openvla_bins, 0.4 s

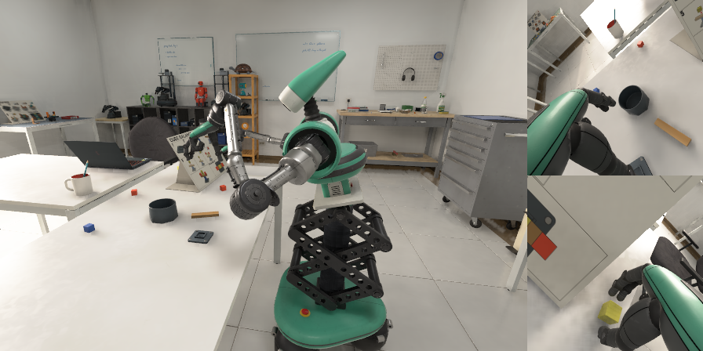R -242 -86 1739, -1 95 32, -100 -1 0, 45, tips 15 16 125, 24 76 126, 6 77 125, -10 40 67, -22 39 60. L -208 -64 928, 0 95 32, 97 8 -23, 96, tips 15 12 123, 23 -106 124, 6 -106 125, -10 -40 67, -21 -39 60. Base. Camera 497, 0 -95 -32

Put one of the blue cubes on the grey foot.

128 128 128 128 129 128 101 128 130 128 128 126 128 128 127 128 128 128 128 128 128 128 127 129 128 128 128 128 255 128 127 128 128 130 128 128 129 128 128 128 128 128 128 128 128 128 128
